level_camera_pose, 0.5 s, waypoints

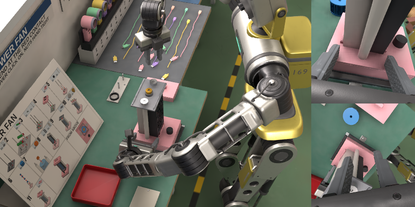R -52 1191 1285, 0 100 0, 88 1 48, 34. L -89 1399 1094, 29 42 86, 95 0 -32, 73. Base. Camera 1459, -3 74 67, 100 4 0
R487798571500600500588501548034 L478850523529542586595500468073 B500500500

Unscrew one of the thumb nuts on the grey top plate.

R480797530500600499600500502034 L478851523529542586595500468073
